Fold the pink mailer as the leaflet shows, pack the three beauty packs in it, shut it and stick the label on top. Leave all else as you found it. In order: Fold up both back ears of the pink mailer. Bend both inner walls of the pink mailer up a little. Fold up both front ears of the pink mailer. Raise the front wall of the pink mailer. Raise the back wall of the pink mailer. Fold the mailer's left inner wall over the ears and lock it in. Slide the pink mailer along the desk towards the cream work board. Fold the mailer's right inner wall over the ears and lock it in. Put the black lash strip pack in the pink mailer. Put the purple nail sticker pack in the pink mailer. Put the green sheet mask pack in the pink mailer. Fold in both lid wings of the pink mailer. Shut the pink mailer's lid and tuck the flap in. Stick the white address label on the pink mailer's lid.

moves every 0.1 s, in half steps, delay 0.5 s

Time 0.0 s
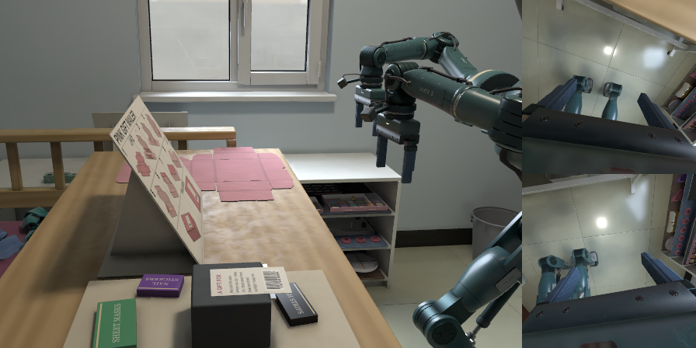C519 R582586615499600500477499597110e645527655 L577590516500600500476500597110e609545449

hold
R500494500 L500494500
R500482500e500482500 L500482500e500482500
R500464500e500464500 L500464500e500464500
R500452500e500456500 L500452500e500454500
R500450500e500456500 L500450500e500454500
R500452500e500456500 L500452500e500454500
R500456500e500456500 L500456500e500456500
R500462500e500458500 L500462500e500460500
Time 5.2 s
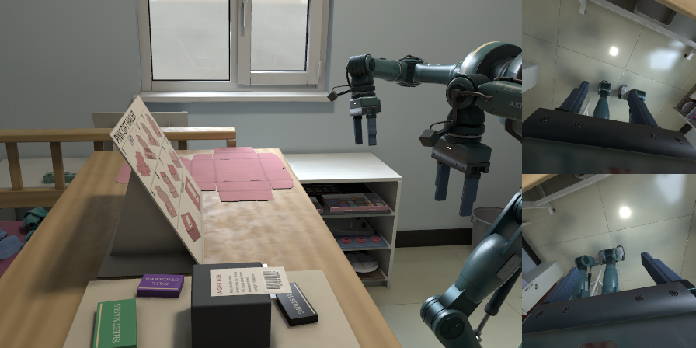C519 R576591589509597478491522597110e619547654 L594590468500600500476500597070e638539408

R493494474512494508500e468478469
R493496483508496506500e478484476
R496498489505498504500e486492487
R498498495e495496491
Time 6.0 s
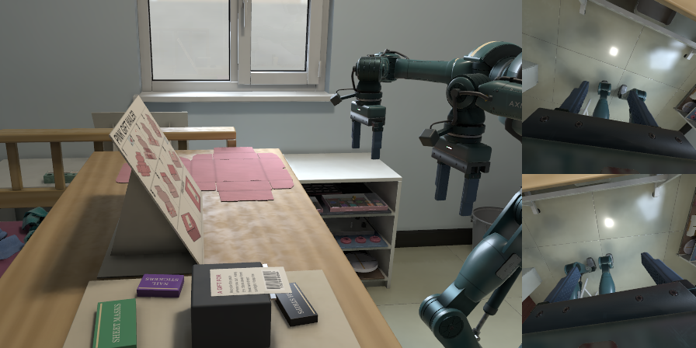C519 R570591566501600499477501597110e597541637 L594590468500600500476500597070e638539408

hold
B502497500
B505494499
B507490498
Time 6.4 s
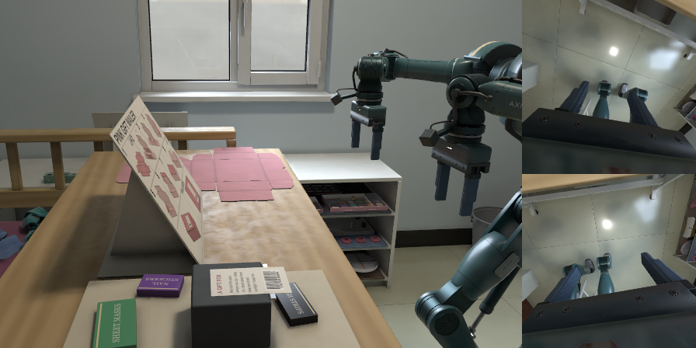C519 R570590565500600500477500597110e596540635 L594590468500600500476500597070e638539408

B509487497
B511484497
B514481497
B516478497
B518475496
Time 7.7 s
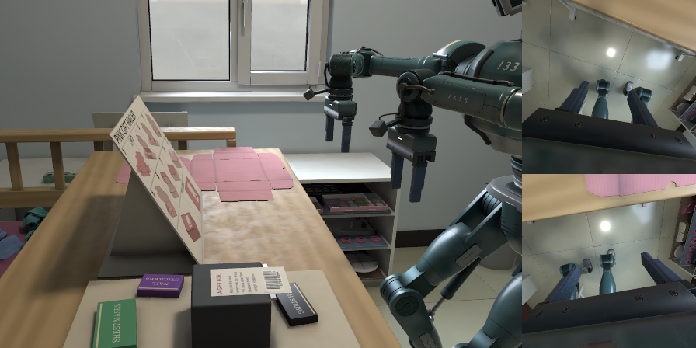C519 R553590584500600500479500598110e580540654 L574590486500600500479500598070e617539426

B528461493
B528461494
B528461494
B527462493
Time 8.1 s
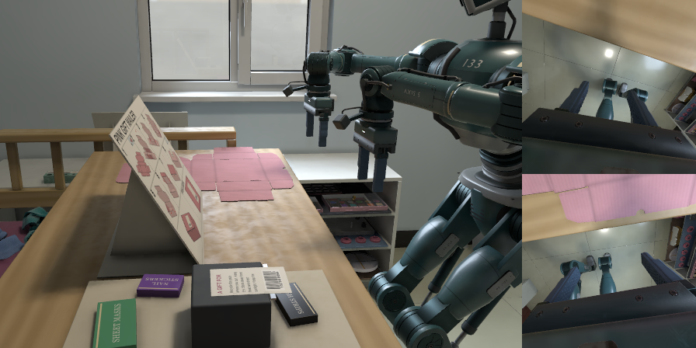C519 R539590599500600500481500598110e568540668 L558590501500600500481500598070e601539439

B526462493
B526464494
B525465494
B524467494
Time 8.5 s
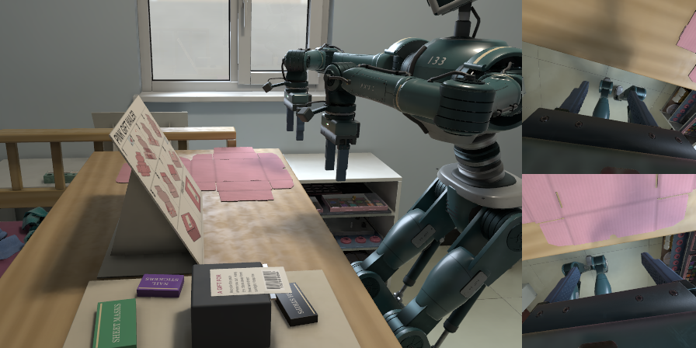C519 R525590616500600500483500599110e555540684 L542590517500600500483500598070e583539455

B523468494
B521470495
B519473496
B517476496
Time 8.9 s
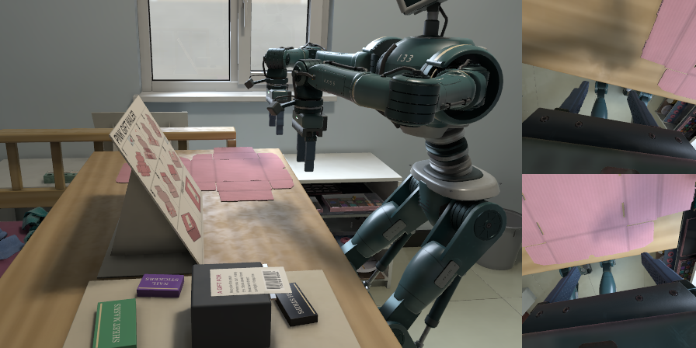C519 R512590632500600500485500599110e543540700 L527590534500600500485500599070e566539470

B516478496
B514481497
B512484497
B509487498
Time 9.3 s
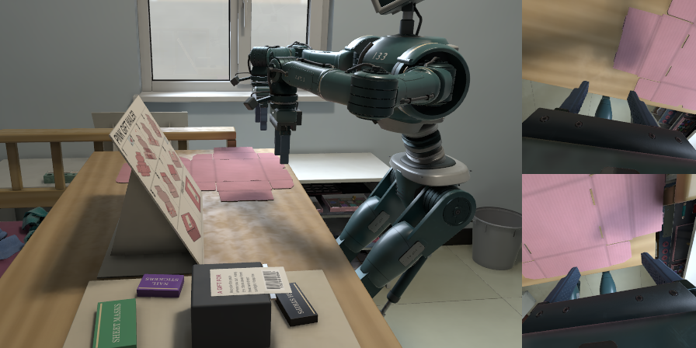C519 R500590647500600500487500599110e533540714 L513590548500600500486500599070e552539484

B507491498
B504494499
hold
hold
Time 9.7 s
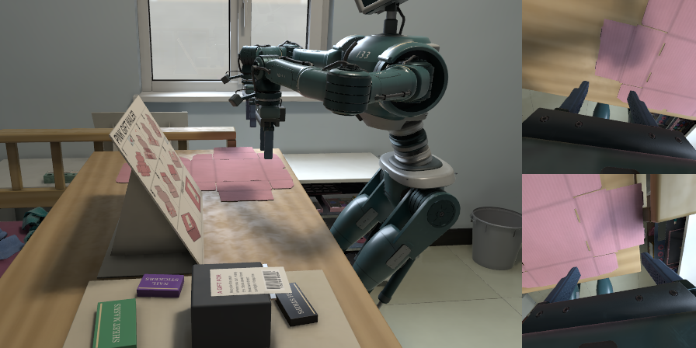C519 R492591657500600500488500599110e526540723 L505590557500600500487500599070e543539493

hold
hold
hold
R462522486498500499488 L461522508502500501500
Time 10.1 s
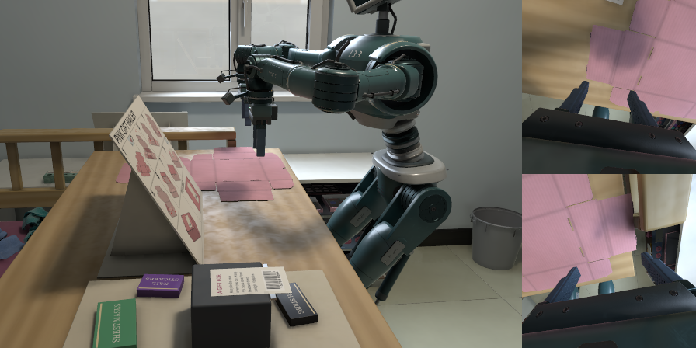C519 R489590661500600500489500599110e523540728 L501590562500600500488500599070e538539497

R425542472496500500477 L421544515504500500500
R409554467494500499500 L404556518504500500500
R411552468494500499480 L408554520506500501500
R412550466495500502500 L408552520505500503500
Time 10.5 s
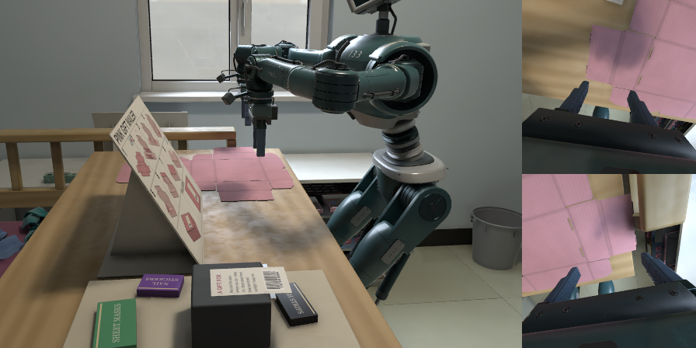C519 R489590661500600500489500599110e523540728 L501590562500600500488500599070e538539497

R412552466495500502492e462518441 L409554518505502503500e462522551
R429558472496500500500 L428558516
R452558479497500501500 L451560514504500502500
R477552489 L473554509
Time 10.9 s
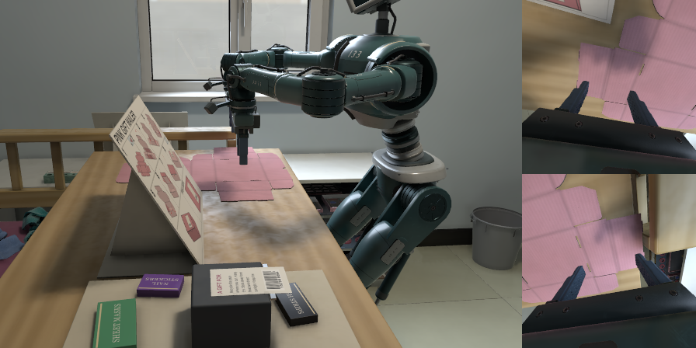C519 R476598657501600497489503599087e516543721 L487598565500600502488498599070e532543503

R492540494 L491542505
R499522497 L499522502
hold
hold
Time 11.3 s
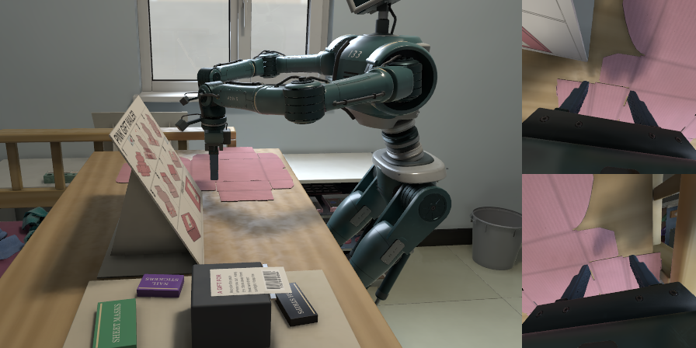C519 R458610650502600494489506599070e508548709 L469610569500600506489494599070e524549514

R501506494 L499506506
R502504487 L499504515
R502504481 L498502521
R503502479 L498502521
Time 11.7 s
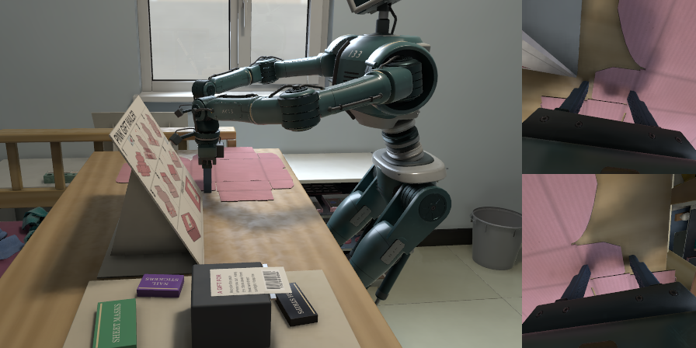C519 R455618649501600494489506599070e507552705 L466618570499600507489493599070e522553518

R510502480 L505502512
R519502480 L515502501
R535502475 L529502494
R544502468 L541502489
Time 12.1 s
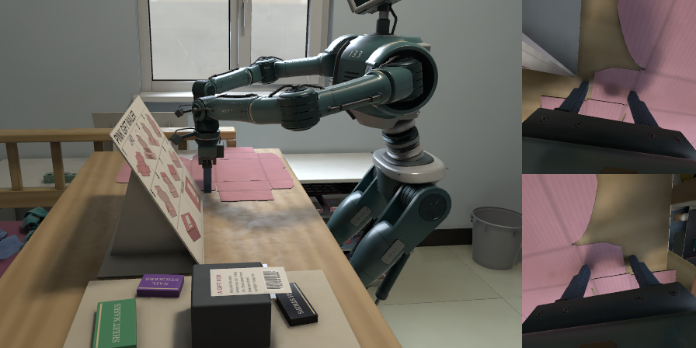C519 R455618648500600495489505599070e506552705 L466618571499600506489494599071e522553519

R547502467 L546502487
R546502469 L544502488e524494465
R540502473e501498503 L536502491
R528502478 L526502497
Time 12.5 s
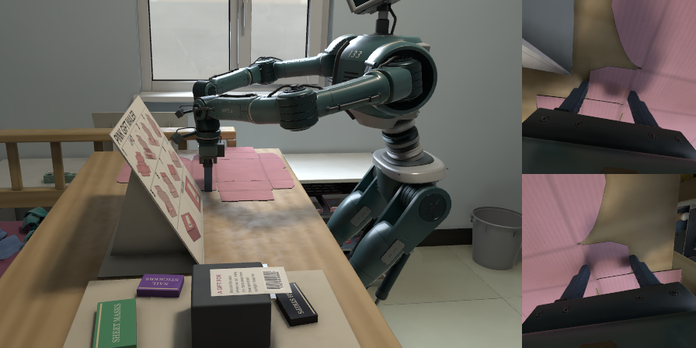C519 R457618646500600495489505599071e506553704 L467618572499600505489494599071e522553519

R517502484 L514502503
R511502487
hold
hold
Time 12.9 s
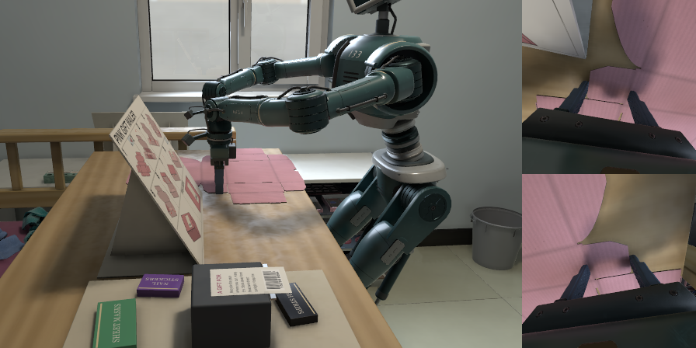C519 R464618642500600496489504599071e507553705 L474618568499600506489494599071e527552511

R507490490 L504488511
R505476489 L502474514
R503462486489500499500 L499460520511500501500
R505458480483500498488 L500458522514502503488
R504460478479500497500 L500462522519502502500
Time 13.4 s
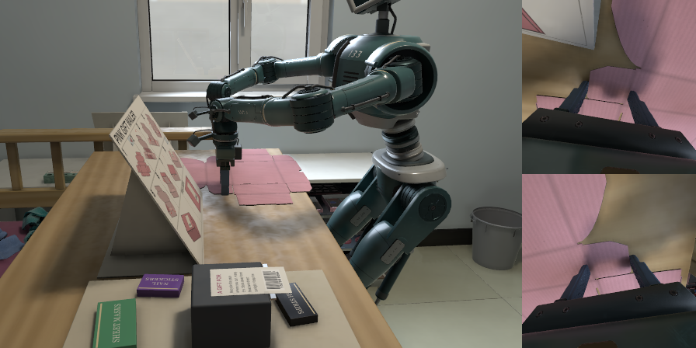C519 R468618640500600496489504599071e507552706 L478618566499600505489495599071e528552509

R505464476478498496479 L499466526523502502482
R506476465476498495500 L499476535525502503500
R508488457475498497487 L497486543526502501487
R508498455473498496500 L496498545526502501500
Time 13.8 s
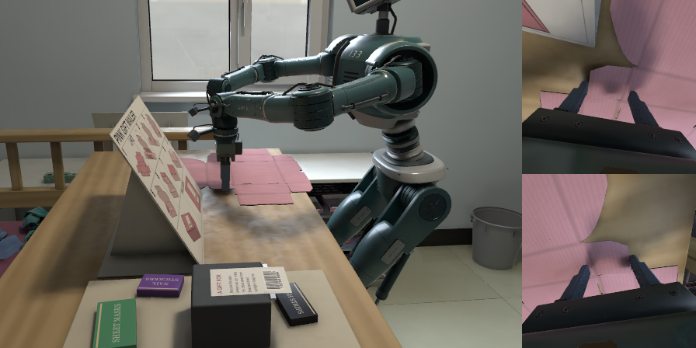C519 R468615640500600495489505599072e507551707 L478615567499600506488494599072e529550508

R508512451472498493490 L497510547529502501490
R508522453472498493500 L497522543527500500500
R507532459477500493496 L498530541524500501496
R506540465480500495500 L498538537522500500500
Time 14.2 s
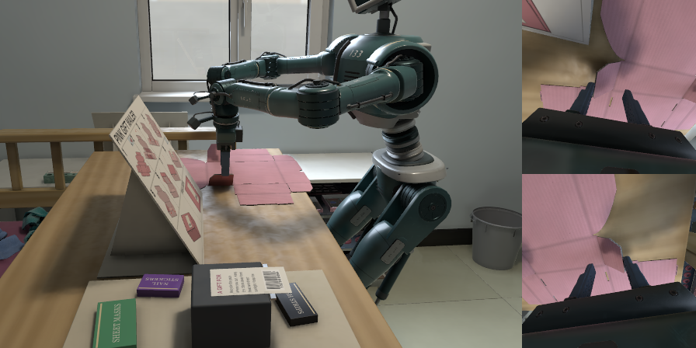C519 R469604637502598482489518598051e508549710 L478604569497598518488482598051e531549505

R506546470482500496500 L499542533519500498500
R504526464483500498500e501520494 L494526535517500502500
R507518468487500500500e499510493 L498518532512500503500
R504524473e497514488 L498524528
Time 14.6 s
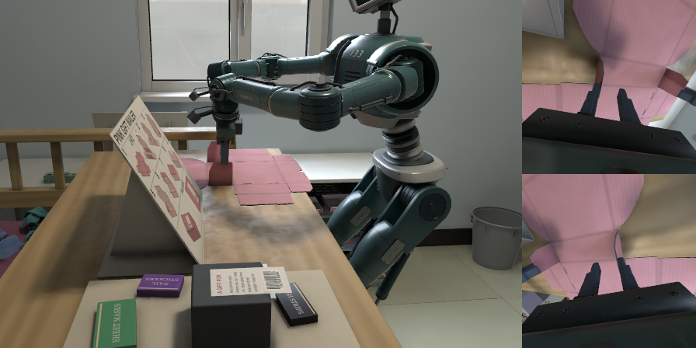C519 R470599629503594465489535593031e509551710 L477600577495594535490465593031e531550505

R501528480e496514485 L497526521
R500522487 L498524513
R502518492 L500520509
R502512496
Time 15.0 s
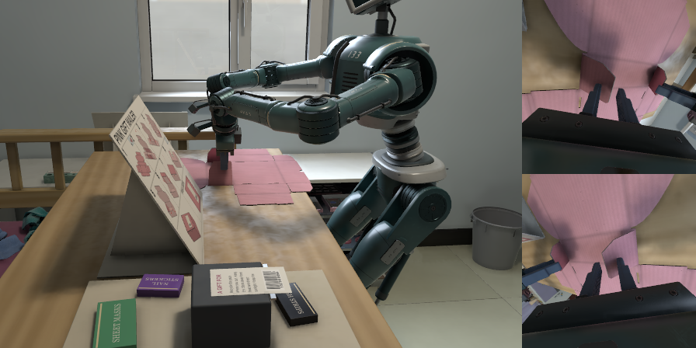C519 R470606622506589454490546588028e510557709 L476606584495588546489453588028e532557506

hold
L500500500
hold
R501494498 L500494500
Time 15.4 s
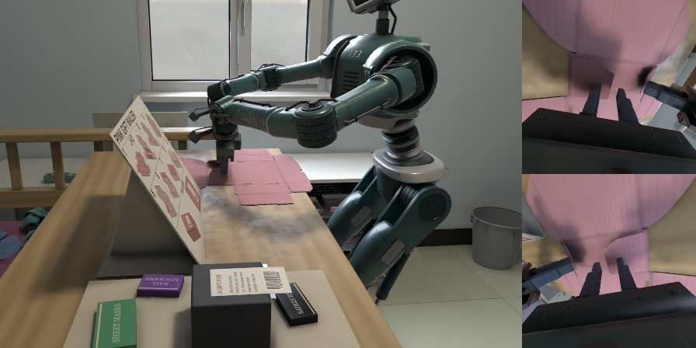C519 R471611617505587450490550586028e509559707 L476611590494587549490450586028e531560509

R506458501 L506458501e496474494
R514422507500500500510 L514422498500500500510
R525424530 L533424478
R536448555501500498521 L549448455500502500524
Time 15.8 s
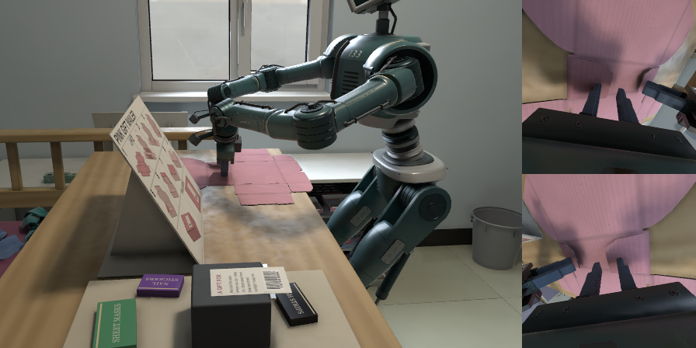C519 R471613616505587450490550586028e509560706 L476613590494587549490450586028e530561509

R541476576 L558476435
R543496585500500500522 L563496426500500500522
R543512594504500500500 L565512421495500497500
R540518597513500500518e561482563 L563518417487500496518
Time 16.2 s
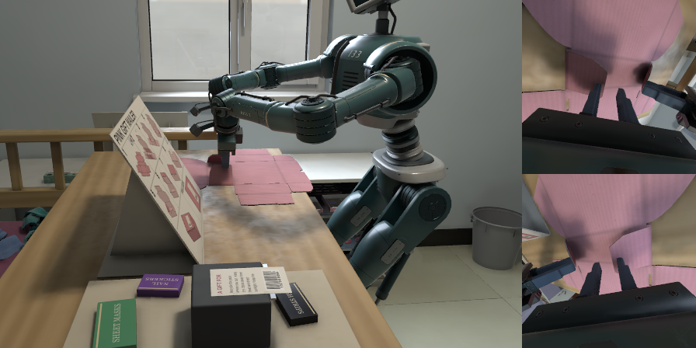C519 R472606616505587450490550586029e509557708 L476606590494587549490450586028e530556507

R531532597530500503500e543480541 L554532413471500495500
R522544597544498506512e524482523 L545546411456500494512
R514554591551498505500e509494509 L537556416450500493500
R509558578548500506500e497504496 L529558427452500494500
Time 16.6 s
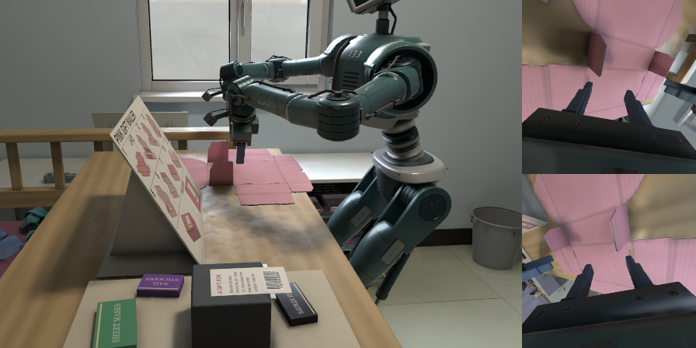C519 R480597629505587451490550586059e519553722 L487597579494587549491450586058e543553495

R507558546531500504500 L517558457467500495500
R503552512513500502500 L506554487
R501538494 L500538504
R501520489 L499520511
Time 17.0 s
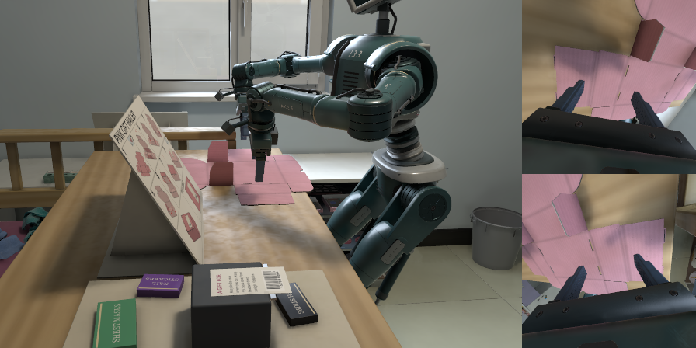C519 R489603653503595469489531594090e529549732 L501603558496595531489469594089e555550487

R501508485 L498508517
R502506479 L497504521500500500500
R503506479 L497504516
hold
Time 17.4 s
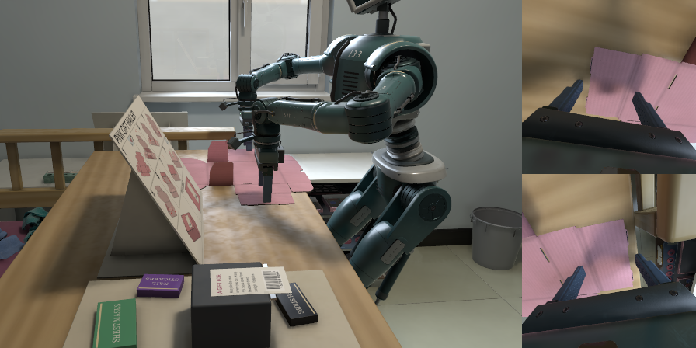C519 R490616664501600492489508599090e528551732 L505616548499600507488493599090e554552488

hold
R502490487 L499488511e498490499
R501474489 L498474513
R503460486 L498462519
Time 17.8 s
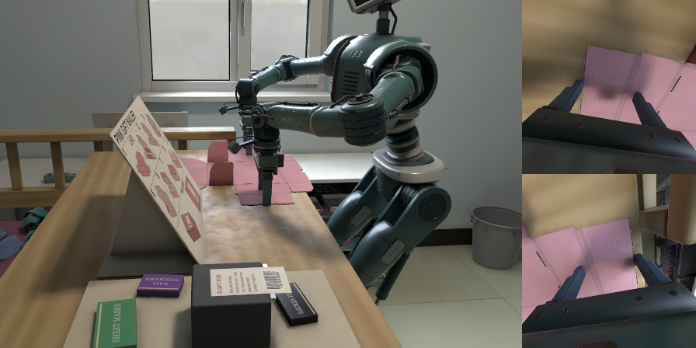C519 R491618662500600495489505599091e526553730 L505618550499600506488494599090e551553490

R506458478 L498458523
R503460470 L497458530
R504462464 L496460536
R505466458 L495466542
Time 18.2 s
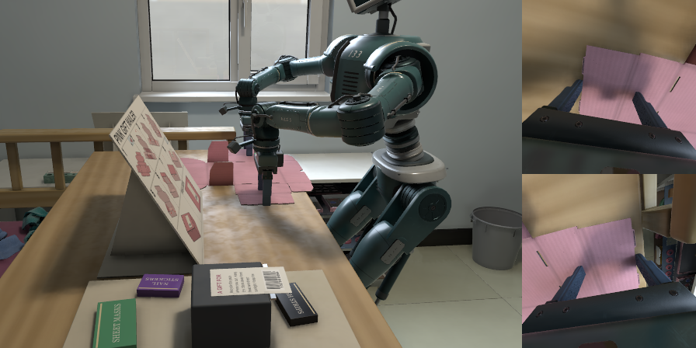C519 R491617662501600496489505599091e526553729 L505617551499600505488495599091e551553490

R507472454 L496472545
R507478450496498500500 L497480547
R506486452 L495486547
R504496469 L498496532
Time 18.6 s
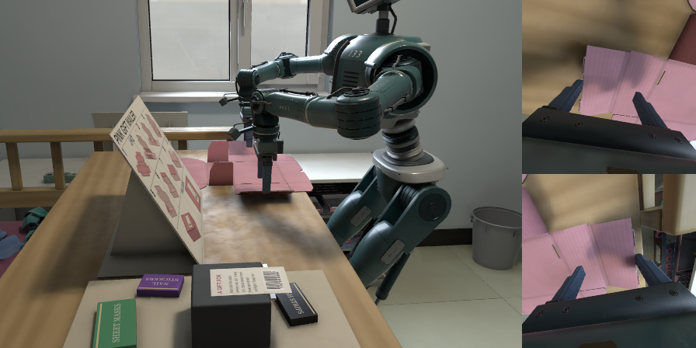C519 R491610660501600495489505599091e525550729 L504610553499600505488495599091e549550491

hold
R501504494 L502504505
hold
hold
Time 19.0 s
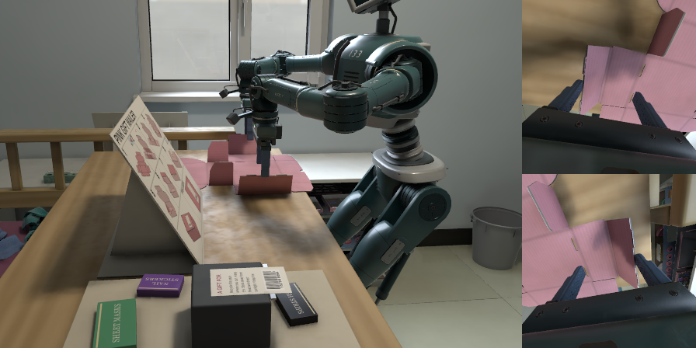C519 R492602653500600495489505599091e519549724 L504602560499600504488495599090e542548495

R524488505e514488518 L529488501
R553476515 L558476499e529486476
R577480515 L579480503e531484477
R590498511498500499493 L588498512502500501493
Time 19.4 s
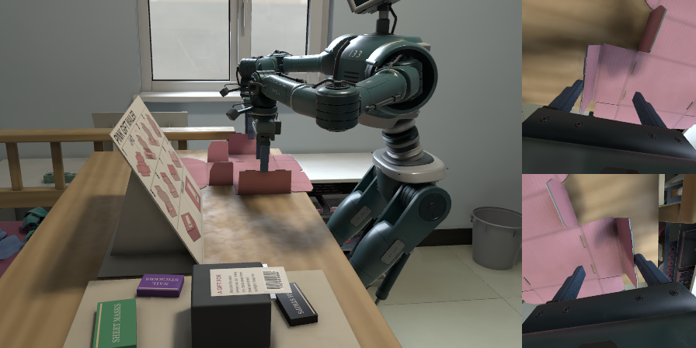C519 R492600648500600495489505599090e517549722 L503600565499600505489495599090e540548497

R588522503 L585522517501500498500
R574540498498500499481 L573540520501500498481
R546562493 L544562519
R519574489501500498496 L514576518500500500480
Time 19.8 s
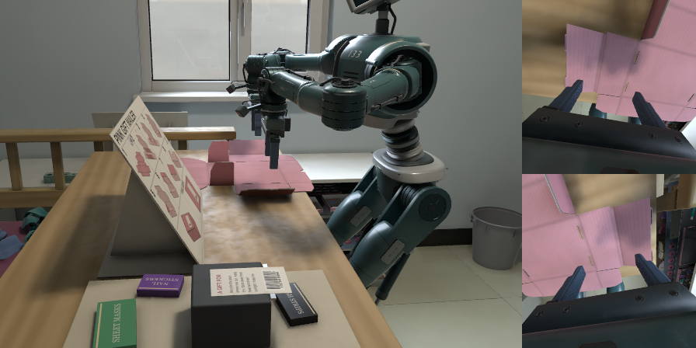C519 R498598650500600494489506599090e520546725 L509598565499600506488494599090e543547494

R503570488501500498500 L499572511
R501556494 L499556506
R501534494 L498534508
R501518489 L497518510
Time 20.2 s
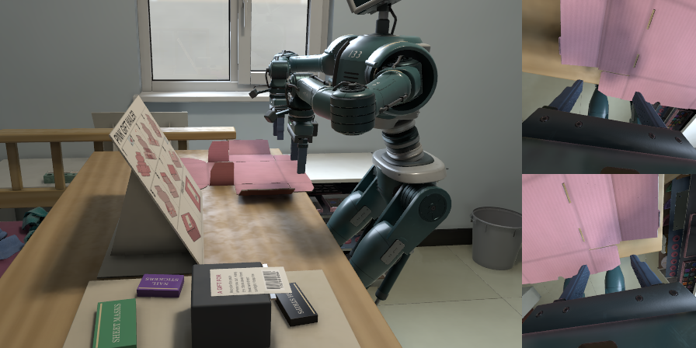C519 R517603650500600493489507599071e524549729 L528603568499600507488493599085e547548492

R501508485 L497508514
R502506481 L498506519
R502504483 L497504516
R502504487 L497504512
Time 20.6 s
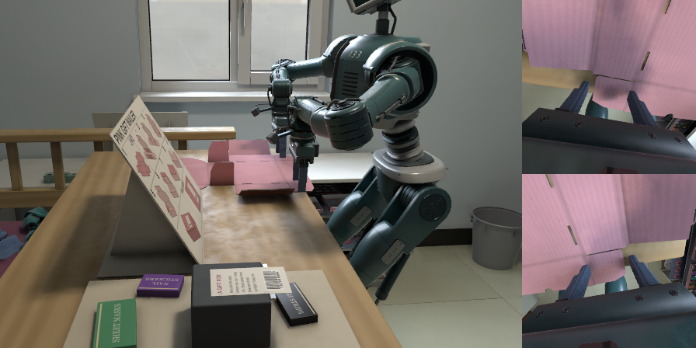C519 R519617648501600493489507599070e524556727 L529617571499600507488493599070e546556494

hold
hold
R501490489e497490501 L497490510
R502476487 L497476514506502501500
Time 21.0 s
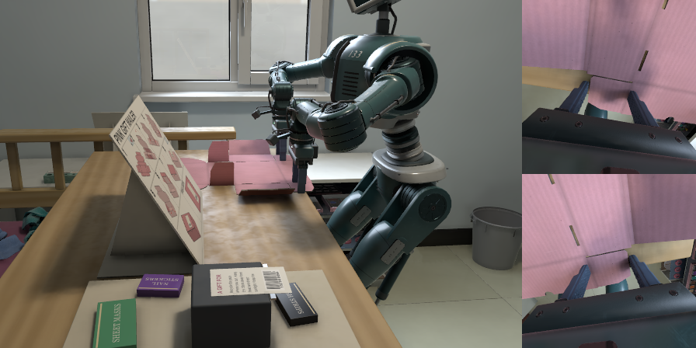C519 R519618646500600495489505599071e521558724 L529618573499600505488495599071e543558496

R502462483489500499500 L498462519513502502500e500478496
R503458479483500498488 L498458521517502502488
R504462478477498498500 L498460523521502503500
R504466473475498497483 L497466525525502503480
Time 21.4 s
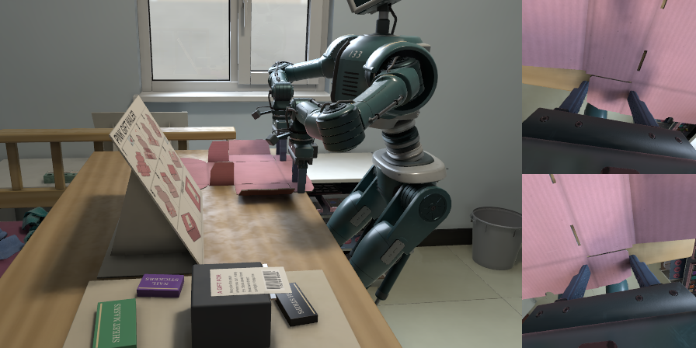C519 R519618646501600496489504599071e521558723 L529618573499600504488496599071e542558497

R505476467475498497500 L496474536528502502500
R506486456471498495486 L494486544530502503486
R506494452470498494500 L495496547530500503500
R507506448467500495488 L495508551532502502489
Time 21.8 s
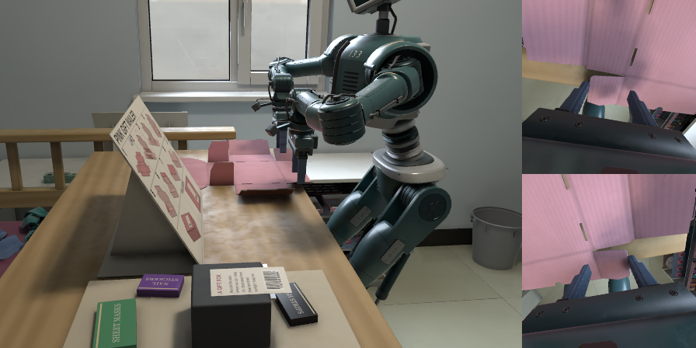C519 R519610645501600491490509599063e521554725 L528610574499600509488491599066e542555496

R507520450470500494500 L496520549530502501500
R506530456474498494496 L496530545527502500496
R503538462476498495500 L496538540524500501500
R503544466480500495500 L497544534520500501500
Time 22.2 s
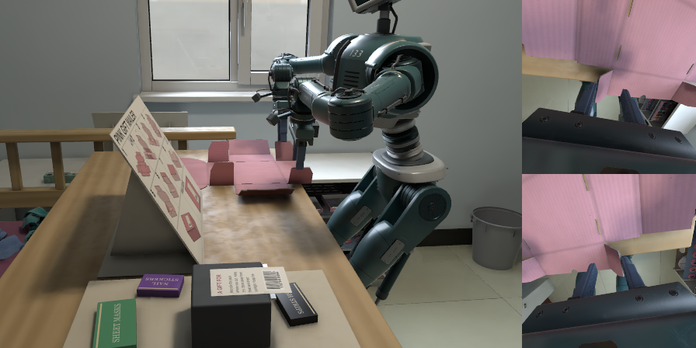C519 R519602641502597478489522597042e524551728 L528602578496597522489477597041e546552493

R504526464483500498500 L496524536517500502500
R507518468488500501500 L498518532513500502500
R504522473493500501500 L496522527
R501526480 L495526520504500502500
